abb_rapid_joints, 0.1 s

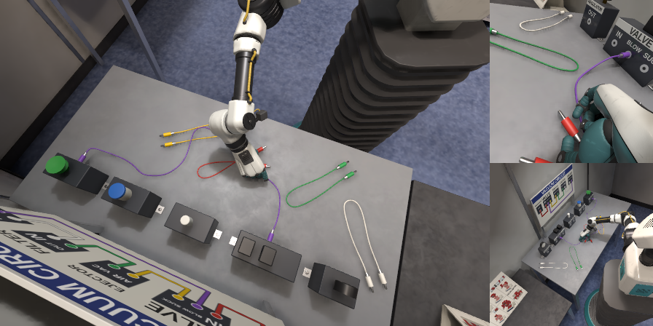R joints -17 62 82 108 -49 -44, 316 -472 -4, -11 33 -94, 94 34 0, 16, tips 17 25 106, 17 69 108, 7 43 74, -10 40 66, -21 39 59. Torso joints 449. Base. Camera 567 -541 718, -35 2 -94, 3 100 0
MoveAbsJ [-17.2,62.2,82.0,107.8,-49.4,-43.8], vmax, fine, tool0;
g_MoveTo 16.3;
Set_thumb [17.2,24.7,106.1];
Set_index [17.0,68.9,107.7];
Set_middle [6.6,43.2,73.7];
Set_ring [-10.0,40.3,65.8];
Set_little [-21.2,39.3,59.4];
Set_torso [448.9];
Set_base [0.0,0.0,0.0];

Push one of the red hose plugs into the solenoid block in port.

MoveAbsJ [-17.1,62.0,81.9,107.8,-49.4,-43.9], vmax, fine, tool0;
g_MoveTo 8.9;
Set_thumb [17.3,29.9,106.2];
Set_index [18.0,64.0,107.7];
Set_middle [6.6,43.2,73.4];
Set_ring [-10.0,40.3,65.3];
Set_little [-21.2,39.3,59.0];
Set_base [-0.1,0.0,0.0];
